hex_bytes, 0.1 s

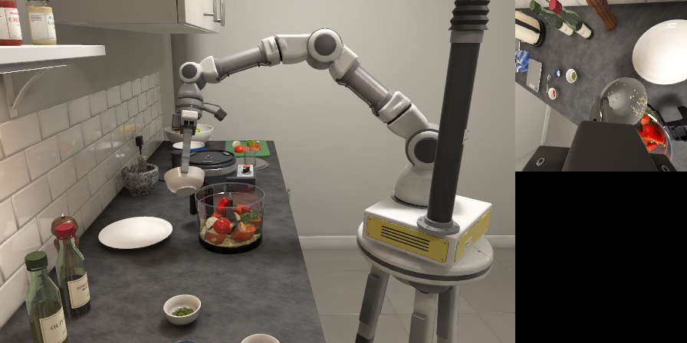R -179 297 954, -5 88 -48, -21 46 86, 2. Camera 526, 0 30 95, 100 0 0

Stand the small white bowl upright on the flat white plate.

89585185373C7D5787FFF
